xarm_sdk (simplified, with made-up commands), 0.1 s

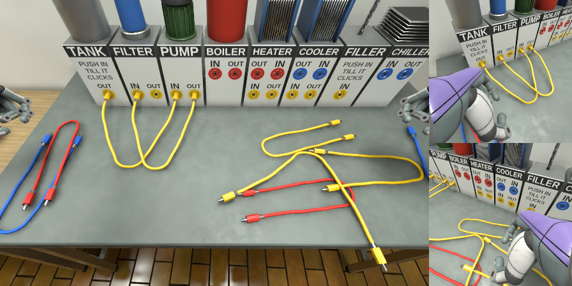R 420 -403 192, -26 42 -87, 96 17 -21, 16, tips 17 25 106, 17 69 108, 7 44 74, -10 41 66. L 420 398 191, -26 -42 -87, -96 17 20, 15, tips 17 -26 106, 17 -68 108, 6 -43 74, -10 -40 66. Base. Head 0 52. Camera 143 0 501, 62 0 -79, 0 -100 0
right.set_servo_cartesian([420.0, -403.2, 191.5, -166.7, -26.5, 94.1])
right.set_gripper_position(143)
right.move_thumb(16.5, 25.0, 105.9)
right.move_index(17.0, 68.7, 107.7)
right.move_middle(6.7, 43.6, 73.7)
right.move_ring(-10.3, 40.6, 66.0)
left.set_servo_cartesian([420.3, 397.6, 191.3, 166.8, -26.6, -94.2])
left.set_gripper_position(135)
left.move_thumb(17.0, -25.6, 106.1)
left.move_index(17.1, -68.3, 107.6)
left.move_middle(6.5, -43.3, 73.9)
left.move_ring(-10.2, -40.0, 65.9)
base.move(0.0, 0.0, 0.0)
head.move(0.0, 51.9)

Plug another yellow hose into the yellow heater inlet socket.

right.set_servo_cartesian([419.6, -403.1, 191.7, -166.7, -26.4, 94.1])
right.set_gripper_position(145)
right.move_thumb(16.5, 24.9, 105.9)
right.move_index(16.5, 69.5, 107.2)
right.move_middle(6.7, 43.6, 73.8)
right.move_ring(-10.3, 40.6, 66.1)
left.set_servo_cartesian([419.9, 397.8, 191.3, 166.9, -26.7, -94.2])
left.set_gripper_position(137)
left.move_index(16.5, -69.1, 107.5)
left.move_middle(6.5, -43.4, 73.8)
left.move_ring(-10.2, -40.1, 65.5)
base.move(-27.8, 29.4, -0.1)
head.move(0.1, 51.9)
